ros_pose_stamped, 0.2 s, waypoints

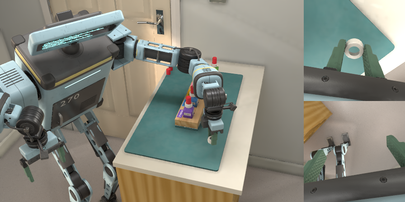R 385 -314 195, 0 0 -100, 0 -100 0, 110. L 615 276 75, 0 1 -100, 83 -55 0, 32. Base. Camera 1263 -571 1074, -61 51 -60, 68 73 -6
right_pose: {position: {x: 0.3848, y: -0.3139, z: 0.1949}, orientation: {x: 1.000, y: 0.000, z: 0.002, w: 0.000}}
right_gripper: {position: 0.1100}
left_pose: {position: {x: 0.6146, y: 0.2755, z: 0.0755}, orientation: {x: -0.881, y: -0.474, z: -0.003, w: 0.002}}
left_gripper: {position: 0.0317}
base: {forward: 0.0000, left: 0.0000, turn_left: 0.000}

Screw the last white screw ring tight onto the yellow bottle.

right_pose: {position: {x: 0.3846, y: -0.3138, z: 0.1947}, orientation: {x: 1.000, y: 0.000, z: 0.002, w: 0.000}}
left_pose: {position: {x: 0.5930, y: 0.2916, z: 0.1165}, orientation: {x: -0.841, y: -0.541, z: -0.002, w: 0.003}}
left_gripper: {position: 0.0268}
